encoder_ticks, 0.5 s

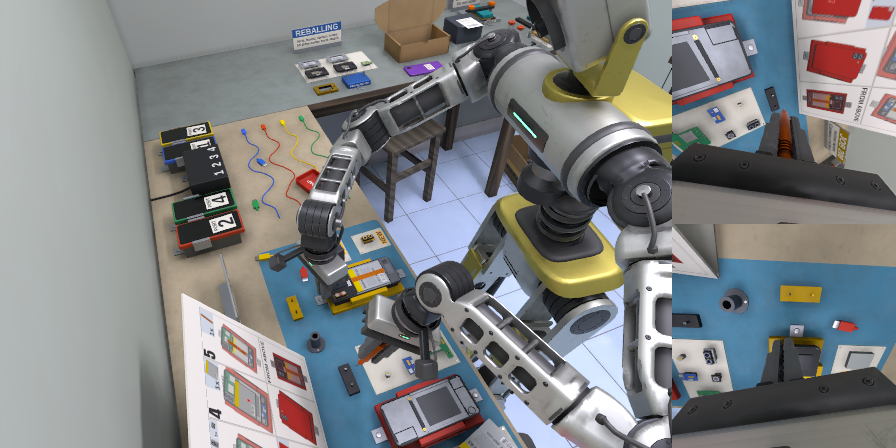R joints 61 9 -73 76 -121 93 38, 461 0 862, 0 0 -100, 42 -91 0, 3. L joints 47 59 -61 130 -132 78 136, 415 195 934, 44 -12 -89, 84 -29 45, 14. Torso joints 449. Base. Camera 523 553 1615, -12 -69 -71, -98 20 -3
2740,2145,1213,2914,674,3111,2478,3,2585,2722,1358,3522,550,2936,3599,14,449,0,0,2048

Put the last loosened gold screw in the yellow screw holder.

2776,2049,1249,2662,660,3064,2565,6,2585,2722,1358,3523,550,2936,3599,0,449,0,0,2048
